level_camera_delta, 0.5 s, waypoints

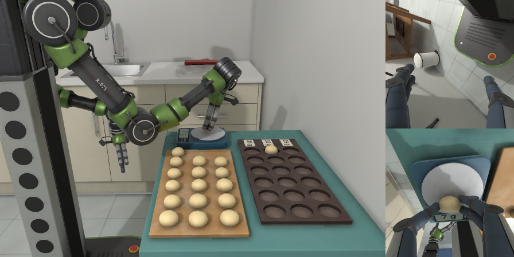R 49 430 1108, -28 96 0, -1 0 -100, 33, tips 0 -26 145, 12 24 147, -12 24 146. L -308 638 1163, 20 76 -62, -24 65 72, 126, tips 0 75 145, 12 -74 147, -12 -74 147. Base. Camera 1351, -1 38 93, 100 2 0

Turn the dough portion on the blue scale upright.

R499491499499500453483t500505499i500496499m500497500 L500500500500500500500 B500500500
